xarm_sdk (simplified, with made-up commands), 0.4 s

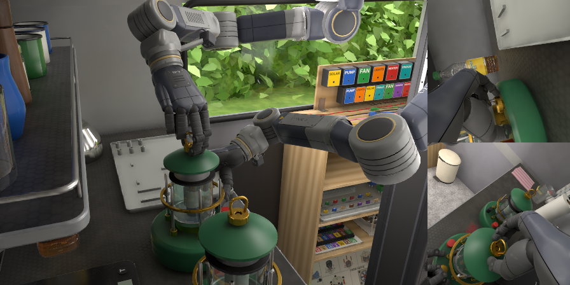R 582 -47 227, -1 -1 -100, -1 100 -1, 28, tips 15 26 124, 23 68 125, 6 69 125, -10 40 66, -21 39 59. L 534 -94 62, 60 58 -56, -71 71 -3, 36, tips 10 -11 123, 13 -80 125, 6 -43 73, -9 -41 65, -21 -39 58. Base. Camera 858 524 503, -45 -80 -40, -87 50 0
right.set_servo_cartesian([582.0, -47.1, 226.8, -179.6, -0.3, -179.5])
right.set_gripper_position(244)
right.move_thumb(15.1, 25.9, 124.1)
right.move_index(23.4, 68.1, 125.5)
right.move_middle(6.3, 68.7, 125.5)
right.move_ring(-9.7, 39.9, 65.8)
right.move_little(-21.4, 39.0, 59.4)
left.set_servo_cartesian([534.2, -93.7, 62.3, -177.3, 55.9, -132.7])
left.set_gripper_position(315)
left.move_thumb(10.4, -11.2, 123.4)
left.move_index(13.0, -80.4, 125.2)
left.move_middle(6.4, -43.3, 72.7)
left.move_ring(-9.5, -40.8, 64.5)
left.move_little(-21.2, -38.8, 58.4)
base.move(0.0, 0.0, 0.0)

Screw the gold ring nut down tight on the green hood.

right.set_servo_cartesian([585.1, -45.9, 226.5, -179.9, -0.5, -147.9])
right.set_gripper_position(242)
right.move_thumb(15.2, 25.8, 124.1)
right.move_index(23.4, 68.0, 125.5)
right.move_middle(6.3, 67.7, 125.3)
right.move_ring(-9.8, 39.9, 65.9)
right.move_little(-20.8, 39.0, 58.9)
left.set_servo_cartesian([533.2, -92.3, 50.8, -179.9, 54.9, -135.1])
left.set_gripper_position(338)
left.move_thumb(15.0, -10.7, 124.2)
left.move_index(14.7, -82.8, 125.0)
left.move_middle(6.4, -43.3, 72.8)
left.move_ring(-9.5, -40.9, 64.6)
left.move_little(-20.9, -38.8, 58.5)
base.move(0.1, 0.0, 0.0)
